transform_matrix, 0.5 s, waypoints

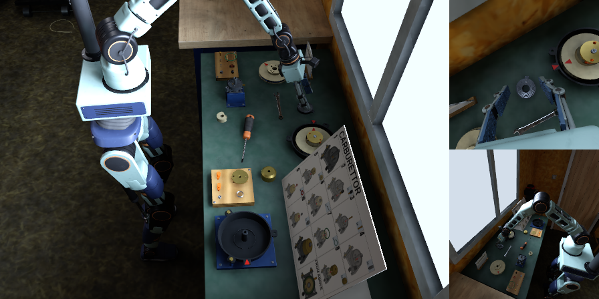R 651 5 60, 40 -12 -91, -31 -95 -1, 76. Camera 252 -1069 1160, 6 62 -78, 99 -10 -1
matrix: 0.862 -0.306 0.404 0.651 -0.281 -0.952 -0.122 0.005 0.422 -0.009 -0.907 0.060; gripper: 0.076

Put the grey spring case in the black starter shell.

matrix: 0.862 -0.306 0.405 0.649 -0.281 -0.952 -0.121 0.005 0.422 -0.009 -0.906 0.027
